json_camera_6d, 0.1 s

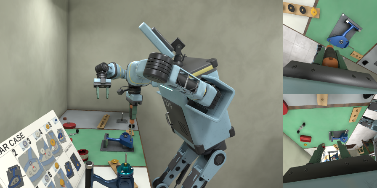R -251 18 1411, 9 93 -37, 96 2 29, 48. L -48 115 1145, -8 98 19, -39 -21 90, 32. Base. Camera 540, 7 -98 -19
{"right": {"position": [-0.251, 0.018, 1.411], "rotation": [-0.277, 0.377, 0.884, 0.957, 0.020, 0.291], "gripper": 0.048}, "left": {"position": [-0.048, 0.115, 1.145], "rotation": [-0.917, 0.003, -0.398, -0.390, -0.206, 0.897], "gripper": 0.032}, "base": [0.000, 0.000, 0.000]}

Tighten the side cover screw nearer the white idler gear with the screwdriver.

{"right": {"position": [-0.251, 0.018, 1.410], "rotation": [-0.277, 0.377, 0.884, 0.956, 0.020, 0.291], "gripper": 0.048}, "left": {"position": [-0.048, 0.118, 1.145], "rotation": [-0.647, 0.094, -0.757, -0.759, -0.179, 0.626], "gripper": 0.000}, "base": [0.000, 0.000, 0.000]}
